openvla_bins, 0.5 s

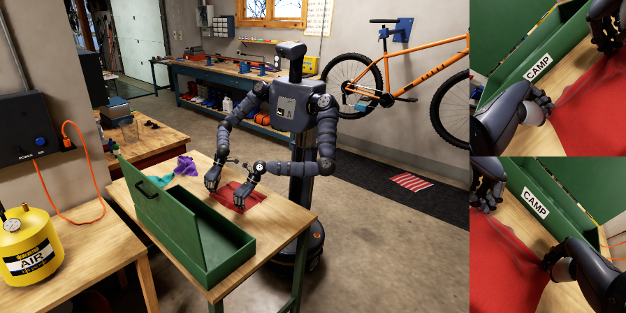R -110 188 1559, 0 91 42, -55 35 -75, 0, tips 15 50 120, 22 55 125, 4 54 124, -12 51 121, -28 53 109. L 29 249 1441, -2 90 44, 82 -24 52, 0, tips 15 -50 120, 22 -55 125, 4 -52 123, -12 -51 122, -28 -53 109. Base. Camera 926, -2 -89 -46

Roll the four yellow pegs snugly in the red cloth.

141 97 130 120 131 131 0 128 128 128 128 128 128 128 128 128 128 128 128 128 128 128 143 97 129 127 123 131 1 128 128 128 128 128 128 128 128 128 128 128 128 128 128 128 128 128 128
